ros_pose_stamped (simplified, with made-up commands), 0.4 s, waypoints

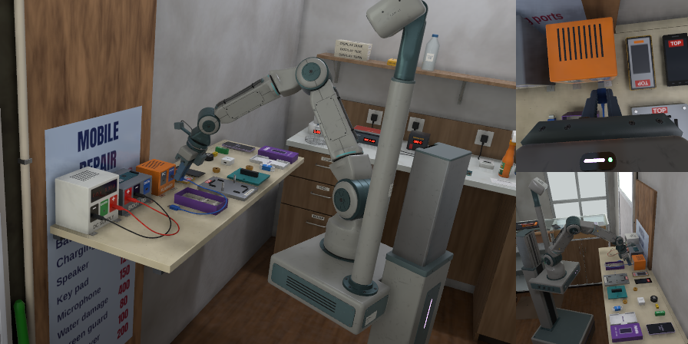R 630 172 959, 37 15 -92, 35 -94 0, 16. Camera -595 1189 1548, 62 -71 -33, -72 -68 12
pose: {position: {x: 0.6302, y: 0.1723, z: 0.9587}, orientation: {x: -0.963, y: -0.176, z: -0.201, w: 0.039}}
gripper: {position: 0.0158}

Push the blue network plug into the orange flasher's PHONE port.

pose: {position: {x: 0.6453, y: 0.1787, z: 0.9589}, orientation: {x: -0.963, y: -0.176, z: -0.202, w: 0.038}}
gripper: {position: 0.0000}
